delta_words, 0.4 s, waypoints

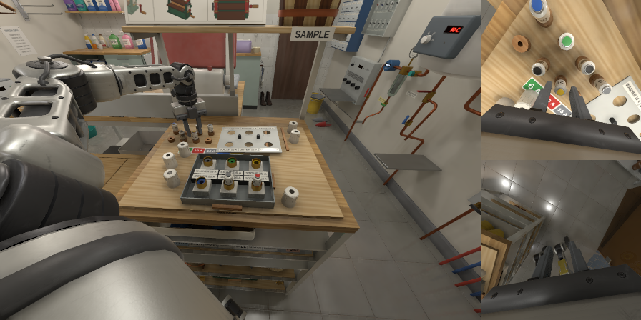R 441 252 36, 0 100 0, 62 0 -78, 32. L -183 338 553, 0 100 0, 86 0 51, 35. Base. Head 38 41. Camera 397, 0 66 75, 100 0 0

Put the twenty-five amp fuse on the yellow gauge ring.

R right 0 L down 5 tipaway 0 B500500500
